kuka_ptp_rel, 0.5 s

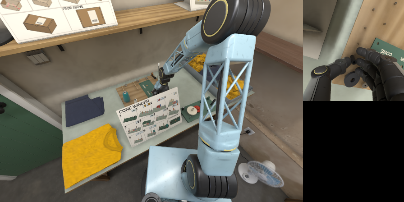R joints -3 35 16 117 -10 23 -29, 636 195 829, 8 12 -99, 58 80 14, 10, tips 0 -17 175, 30 15 178, 0 16 178, -30 16 178. Torso joints 453. Base. Camera 13 210 1595, 59 5 -81, 9 -100 0

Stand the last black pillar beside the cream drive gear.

PTP_REL {A1 1.85, A2 -1.71, A3 1.17, A4 -0.15, A5 0.46, A6 2.06, A7 -1.40}
GRIP(0.0)
SET_index({index_x 0.0, index_y -1.0, index_z 0.1})
SET_middle({middle_x 0.0, middle_y -1.1, middle_z -0.9})
SET_ring({ring_x 0.0, ring_y -1.0, ring_z 0.2})
